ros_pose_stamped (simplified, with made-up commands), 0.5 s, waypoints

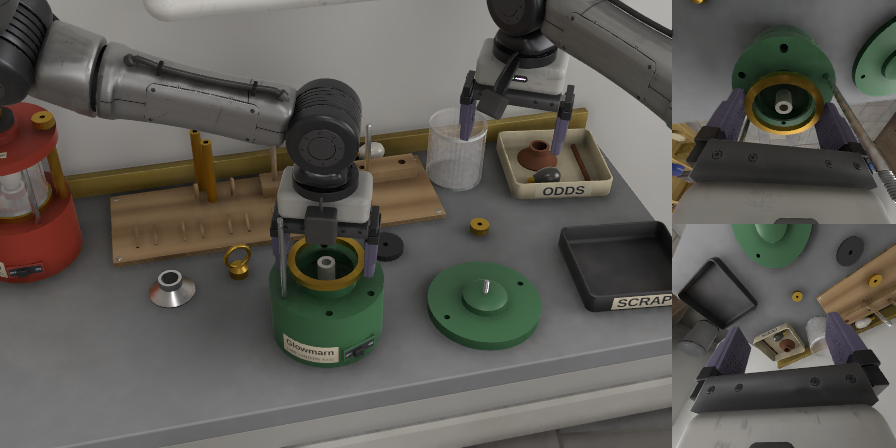R 241 -240 190, 0 0 -100, 48 88 0, 94. L 161 -1 111, 0 0 -100, -33 -95 0, 87. Base. Camera -558 140 786, 74 -16 -65, -21 -98 0
right_pose: {position: {x: 0.2406, y: -0.2396, z: 0.1897}, orientation: {x: 0.248, y: 0.969, z: 0.000, w: 0.000}}
right_gripper: {position: 0.0940}
left_pose: {position: {x: 0.1615, y: -0.0007, z: 0.1113}, orientation: {x: -0.986, y: 0.165, z: -0.001, w: 0.000}}
left_gripper: {position: 0.0868}
base: {forward: 0.0000, left: 0.0000, turn_left: 0.000}

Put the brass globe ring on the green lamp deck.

left_pose: {position: {x: 0.1621, y: 0.0000, z: 0.0998}, orientation: {x: -0.986, y: 0.165, z: -0.001, w: 0.000}}
left_gripper: {position: 0.0809}
